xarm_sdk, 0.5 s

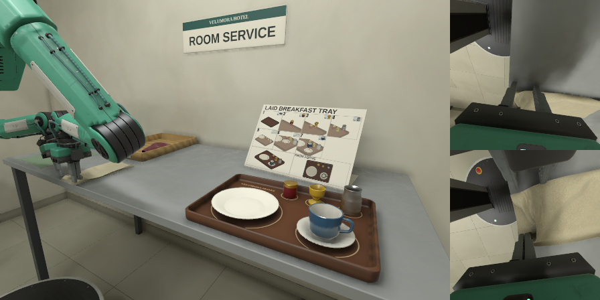R 227 -126 21, -1 0 -100, 100 0 -1, 1. L 252 -18 17, 0 -34 -94, 100 1 -1, 36. Base. Camera -182 -993 335, 83 49 -25, 51 -86 0
right.set_servo_cartesian([226.9, -126.5, 20.7, -179.5, 0.2, 90.1])
right.set_gripper_position(11)
left.set_servo_cartesian([251.7, -18.4, 16.8, -179.6, 19.9, 90.5])
left.set_gripper_position(276)
base.move(0.0, 0.0, 0.0)

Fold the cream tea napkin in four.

right.set_servo_cartesian([225.1, -130.3, 20.5, -179.8, -1.2, 90.1])
right.set_gripper_position(0)
left.set_servo_cartesian([250.9, -19.7, 21.2, -179.7, 19.2, 90.4])
left.set_gripper_position(253)
base.move(0.1, -0.1, 0.0)
